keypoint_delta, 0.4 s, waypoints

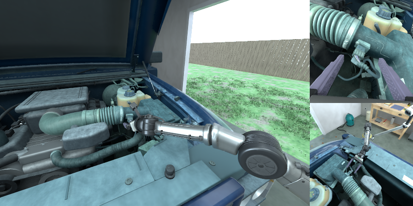R -112 347 564, -40 41 82, 85 -17 50, 80. Camera 1442, 0 40 92, 100 0 0

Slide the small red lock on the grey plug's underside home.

R507507492514509509493455510
